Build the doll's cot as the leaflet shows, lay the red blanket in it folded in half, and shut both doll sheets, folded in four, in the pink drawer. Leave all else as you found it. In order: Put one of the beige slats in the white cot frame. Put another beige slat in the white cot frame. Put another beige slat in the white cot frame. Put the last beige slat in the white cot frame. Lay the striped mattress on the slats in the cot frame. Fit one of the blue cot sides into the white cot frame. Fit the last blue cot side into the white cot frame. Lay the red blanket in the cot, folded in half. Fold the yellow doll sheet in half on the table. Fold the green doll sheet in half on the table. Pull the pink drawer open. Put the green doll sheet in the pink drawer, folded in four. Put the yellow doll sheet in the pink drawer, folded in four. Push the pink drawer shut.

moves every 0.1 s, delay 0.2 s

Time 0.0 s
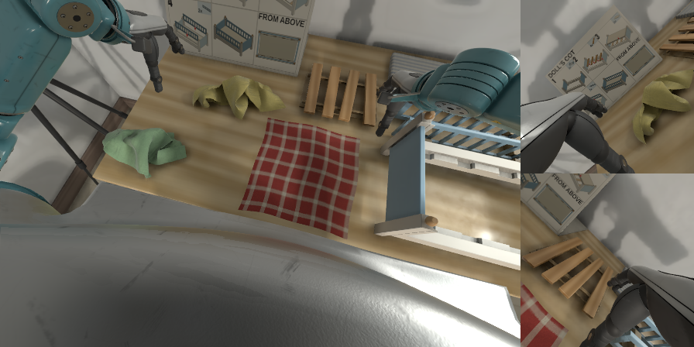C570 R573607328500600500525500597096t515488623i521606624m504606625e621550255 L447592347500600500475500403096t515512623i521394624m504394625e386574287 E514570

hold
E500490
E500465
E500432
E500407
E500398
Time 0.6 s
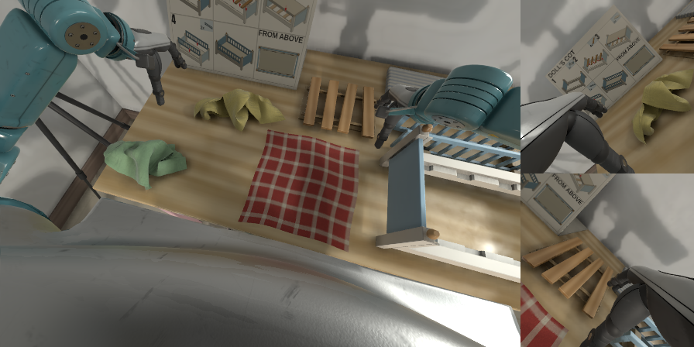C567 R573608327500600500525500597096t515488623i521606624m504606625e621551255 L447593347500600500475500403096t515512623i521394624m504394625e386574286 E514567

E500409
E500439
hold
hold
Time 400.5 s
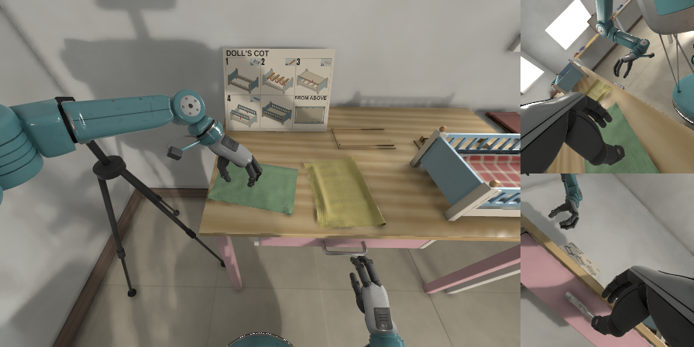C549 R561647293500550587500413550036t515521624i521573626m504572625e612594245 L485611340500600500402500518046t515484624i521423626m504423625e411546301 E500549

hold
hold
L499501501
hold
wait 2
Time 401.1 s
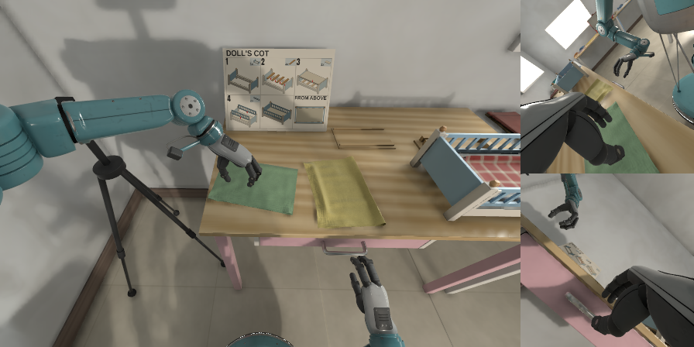C549 R561647293500550587501413550036t515521624i521573626m504572625e612594245 L485611340500600500402500518046t515484624i521423626m504423625e411546301 E500549

R499503505
R499505511
R499506515
R499506515
R499506513
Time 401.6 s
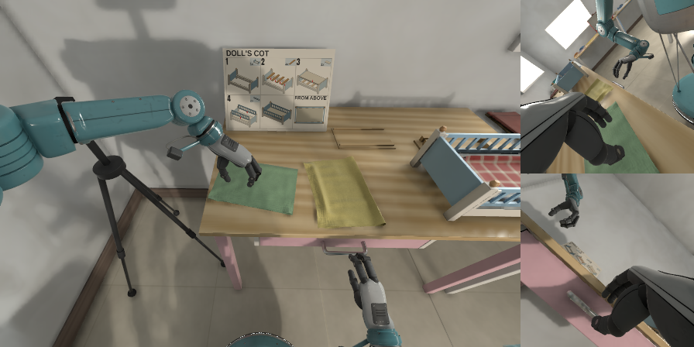C549 R561648296500550587501413550036t515521624i521573626m504572625e611594245 L485611340500600500402500518046t515484624i521423626m504423625e411546301 E500549

R499506512
R500506511
R500506511
R500506511
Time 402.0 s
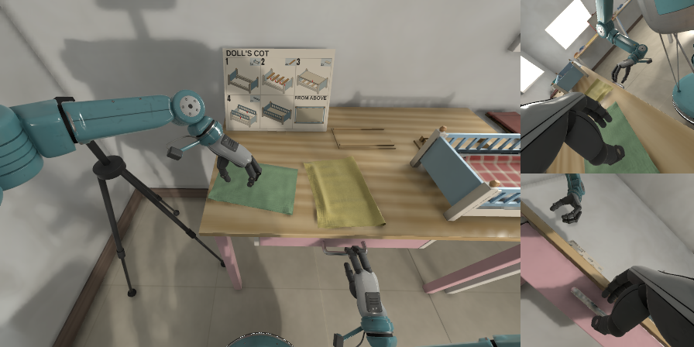C549 R561651301500550587501413550036t515521624i521573626m504572625e609595247 L485611340500600500402500518046t515484624i521423626m504423625e411546301 E500549

R500505510
R500503506
hold
hold
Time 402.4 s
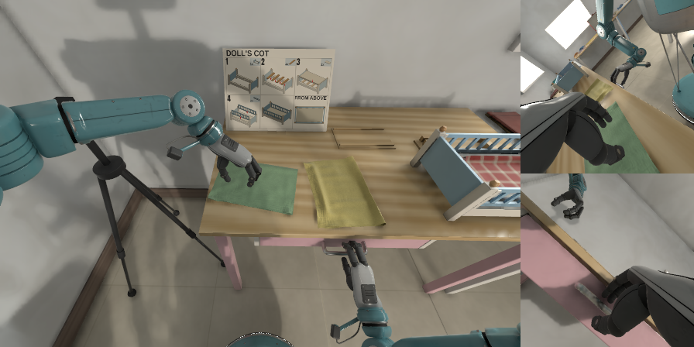C549 R561653306500550587501413550036t515521624i521573626m504572625e608596249 L485611340500600500402500518046t515484624i521423626m504423625e411546301 E500549

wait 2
Rt500505500i500494500m500495500
hold
Rt500505500i500494500
Rt500504500i500494500m500495500
Rt500504500i500494500
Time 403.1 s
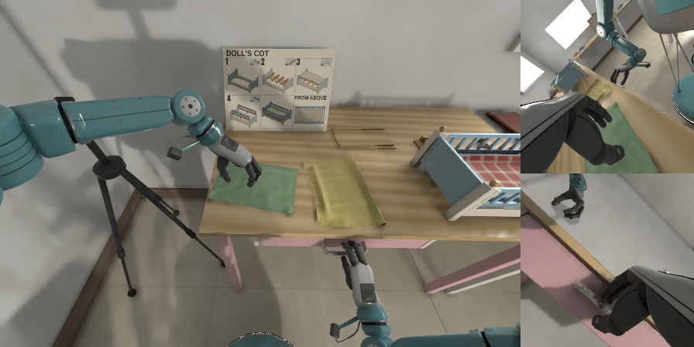C549 R561653306500550587501413550032t515523624i521570626m504570625e608596249 L485611340500600500402500518046t515484624i521423626m504423625e411546301 E500549

Rt500504500i500494500m500495500
Rt500504500i500494500m500495500
Rt500504500i500494500m500495500
Rt500504500i500494499m500495500
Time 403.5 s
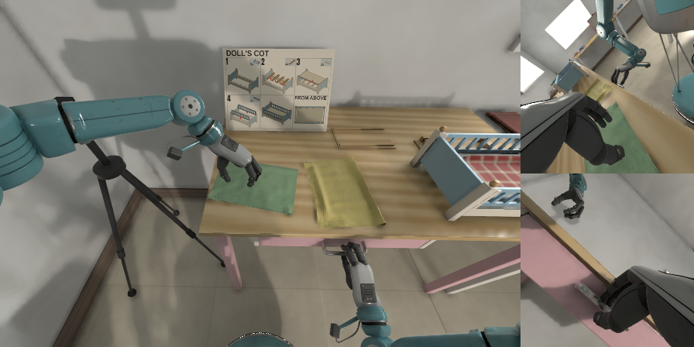C549 R561653306500550587501413550020t515528624i521562626m504565625e608596249 L485611340500600500402500518046t515484624i521423626m504423625e411546301 E500549

Rt500504500i500493499m500495500
Rt500504500i500498500m500495500
Rt500499500m500495500
Rt500501500i500497499m500499500
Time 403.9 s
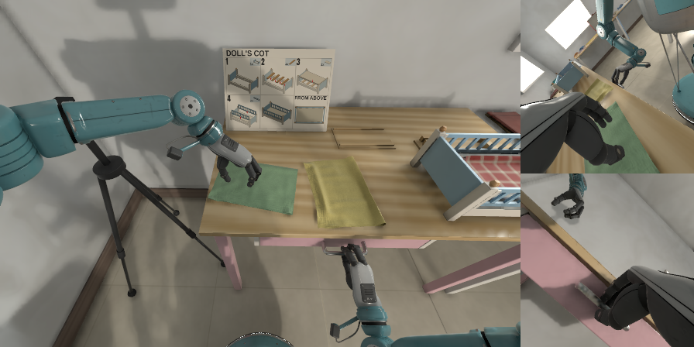C549 R561653306500550587501413550009t515533624i521556626m504558625e608596249 L485611340500600500402500518046t515484624i521423626m504423625e411546301 E500549

Rt501508497i500492497m500498498
Rt501516494i499488495m500496497
Rt502520493i499486494m501494497
R500500499
hold
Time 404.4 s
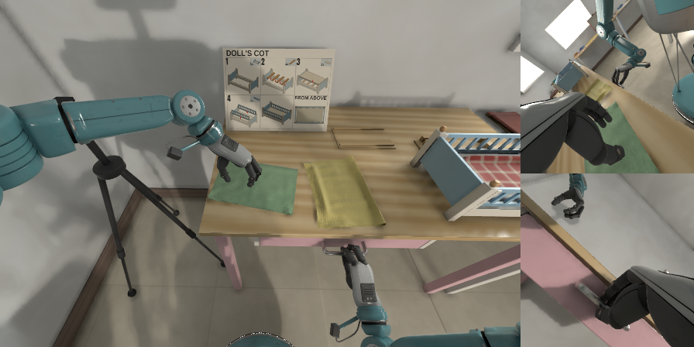C549 R561653306500550587501413550004t515535624i521554625m504556625e608596249 L485611340500600500402500518046t515484624i521423626m504423625e411546301 E500549

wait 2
R500500496
R500500493
R500500491
R500500489
R500500485
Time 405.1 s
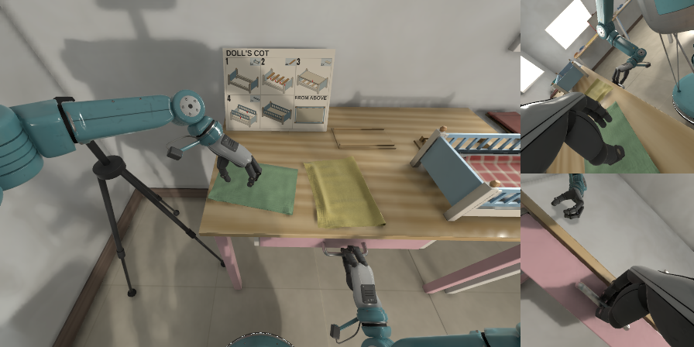C549 R561653305500550587501413550003t516536624i522554625m505555625e608597249 L485611340500600500402500518046t515484624i521423626m504423625e411546300 E500549

R500500480e501501495
R500500476
R500500475
R500500474e503502482
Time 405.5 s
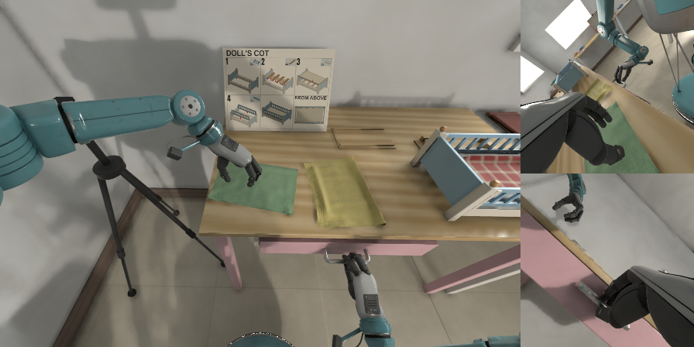C549 R561653299500550587501413550003t516536624i522554625m505555625e608597247 L485611340500600500402500518046t515484624i521423626m504423625e411546301 E500549

R500500474e503502481
R500500475e502501482
R501499475e502501481
R501500475e502501479
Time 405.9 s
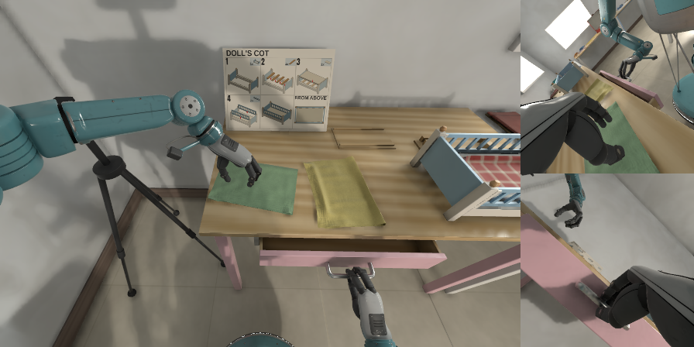C549 R561653291500550587501413550003t516536624i522554625m505555625e608598241 L485611340500600500402500518046t515484624i521423626m504423625e411546301 E500549

R501500474e502501478
R501500475e502500478
R501500475e501500478
R501500475e500499479
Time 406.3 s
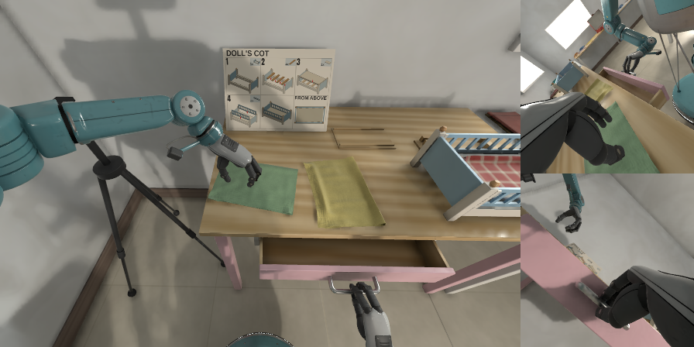C549 R560653280500550587501413550003t516536624i522554625m505555625e609599233 L485611340500600500402500518046t515484624i521423626m504423625e411547301 E500549

R501500474e500499479
R501499475e500499478
R501499476e500498480
R502500484e499498487
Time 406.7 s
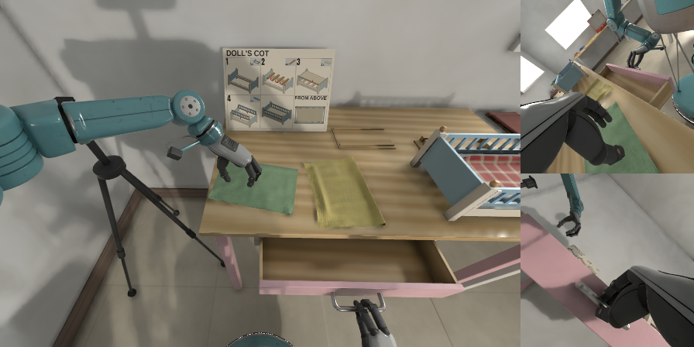C549 R560653271500550587501413550003t516536624i522554625m505555625e609599225 L485611340500600500402500518046t515484624i521423626m504423625e411546301 E500549

hold
Rt501517494i498486494m500494497
hold
hold
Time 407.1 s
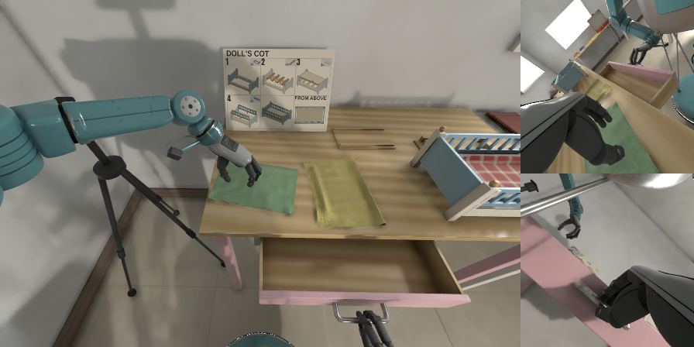C549 R560654266500550587501413550003t516536624i522554625m505555625e608599220 L485611340500600500402500518046t515484624i521423626m504423625e411547301 E500549

R501499492
R501499487e500499490
R501500484e499498487
R501500484e499498487
R501500484e499498488
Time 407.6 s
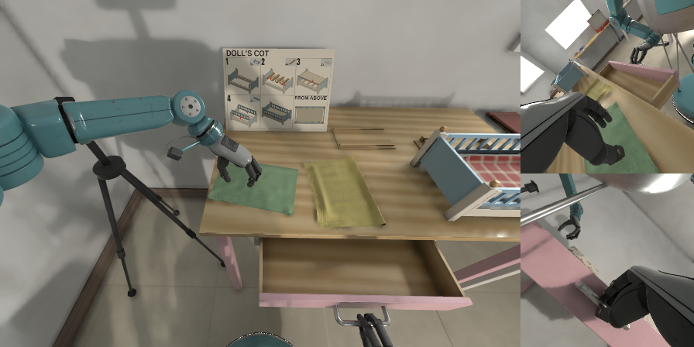C549 R560653264500550587501413550003t516536624i522554625m505555625e608598218 L485611340500600500402500518046t515484624i521423626m504423625e411547300 E500549

R501500484e498498488
R501500484e498498488
R501500485e498498488
R500500485e498498488
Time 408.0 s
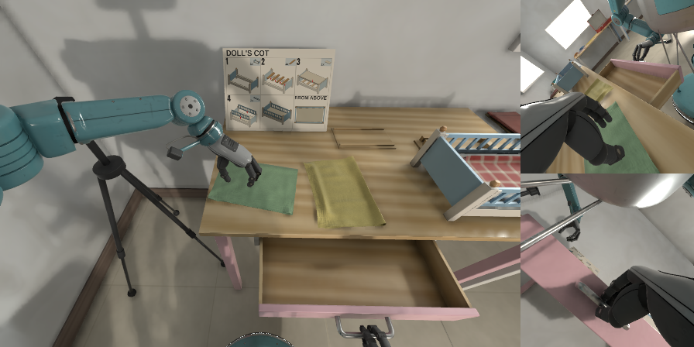C549 R560653259500550587501413550003t516537624i522554625m505555625e607598213 L485611340500600500402500518046t515484624i521423626m504423625e411546300 E500549

R500500484e497498488
R500500484e497498488
R500500484e497498488
R500500484e497498489
